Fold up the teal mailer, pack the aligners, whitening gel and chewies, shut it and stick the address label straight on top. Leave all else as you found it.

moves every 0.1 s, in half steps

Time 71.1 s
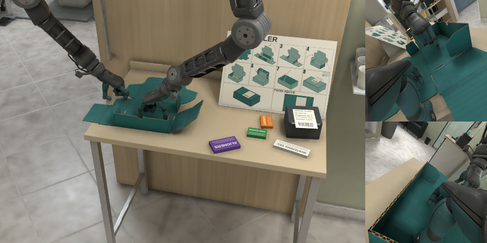C536 R467749595500600500403500525049t516502624i515588624m506543574r490541566e548641557 L428752630510599497404510524026t516482606i516425608m506456574r490460566e365629616

Ri501491501 L505516498
L506514499
L513510499
L520510495t501500501
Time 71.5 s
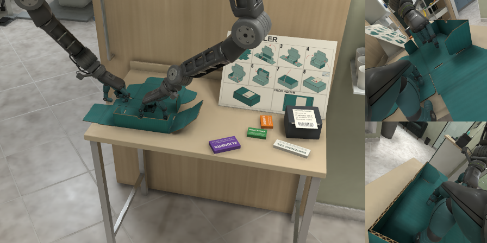C536 R467749595499600500403499525049t516501624i515588624m506543574r490541566e549640557 L429754629509600498403509524026t517481606i516425608m506456574r490460566e366630615

Ri501492501 L525510493
L524510494t500500501
L519506494499500492500
Ri501493501 L515504493497500488500t499500501
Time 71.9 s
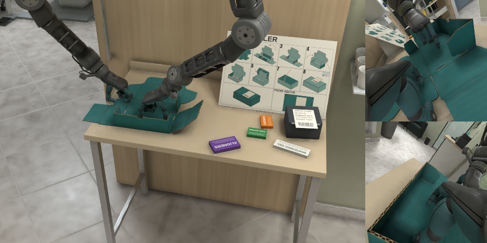C536 R467749595499600500403499525049t516501624i515587625m506543574r490541566e549640557 L432753629509600498403509524027t517482606i516425608m506456574r490460566e367631615

L513500494494500481500
Ri501494500 L509494496492502473500
L509488496491500465500t499498500
Ri501495500 L507484497489500461500
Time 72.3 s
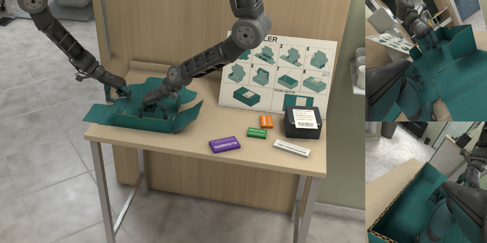C536 R467749595499600500403499525049t516501624i515588624m506543574r490541566e549641556 L432752629524597494406525524028t517484608i516425608m506456574r490460566e370632612

L509480496489500461500t499497499
L510478498491500465500t500496498
Ri500495501 L514474498494500472500t500495498
L520472495495500478500t500495498
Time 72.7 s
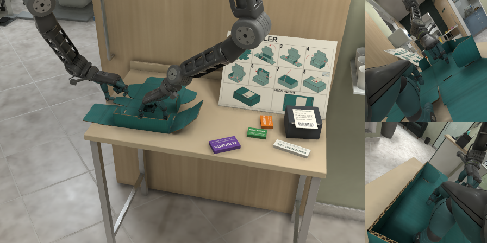C536 R467749595500600500403500525049t516502624i515588624m506543574r490541566e549641556 L432747629546588489414547522029t516484607i516425608m506456574r490460566e374635613

L525472493496500486500t500494498
L529474491e485492496
Ri500496501 L535476491498500495500
L539482489
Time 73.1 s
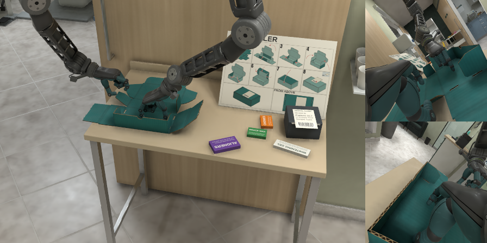C536 R467749595500600500403500525049t516502624i515588624m506543574r490541566e549640556 L435741628550586487417552521024t516479605i516425608m506456574r490460566e371633612

L543488487
Ri501497501 L543494487501502497500t500501501
L543502487501506497500t500504502
L539506489499510498500t500507503
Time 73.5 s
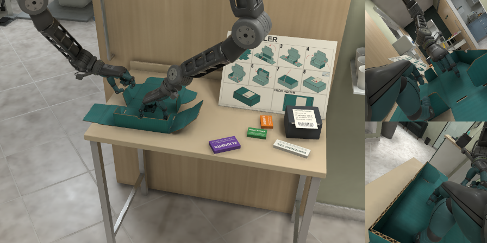C536 R467749595499600500403499525049t516502624i515589624m506543574r490541566e549640557 L442738626550585487418552522020t516475604i516425608m506456574r490460566e370632610

L537506490498514496500t500507503
L529500491498516495500t500504502
L526502488497520493500t500503501
L526506488497522493500
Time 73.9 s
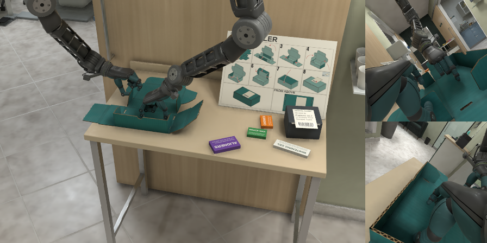C536 R468749595500600500403500525048t516503624i515590624m506543574r490541566e549640557 L449739623552583480423555531027t516483607i516425608m506456574r490460566e376636614

L525510491497524493500
L522512490498524495500
L520516491498522496500t500499500
L516520493500520500500
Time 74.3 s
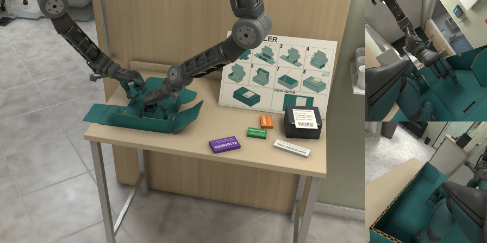C536 R468749595500600500403500525048t516503624i515590624m506543574r490541566e549640557 L454741621551581470431559542028t516484607i516425608m506456574r490460566e385639620

L513520494502516504500t500498500
L509518496502512505500
L507518497503506507500
L508518499505502506500t501499499
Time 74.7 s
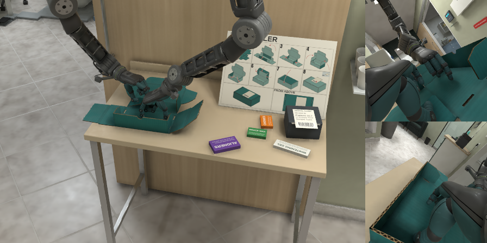C536 R468749595500600500403500525048t516503624i515590624m506543574r490541566e549640557 L456745620545583467433556549026t516482607i516425608m506456574r490460566e391641623

L507516497504500505500t500499499
L504512498502500505500
L503510497501500502500
hold
